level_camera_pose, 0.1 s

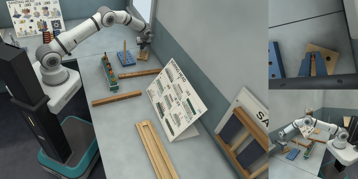R 105 956 1359, -7 95 30, 98 0 21, 8. Base. Camera 1019, 3 73 68, 100 -4 0
R526739590493595530598500521008 B500500500

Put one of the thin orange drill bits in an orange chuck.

R526730588493595530598500521000
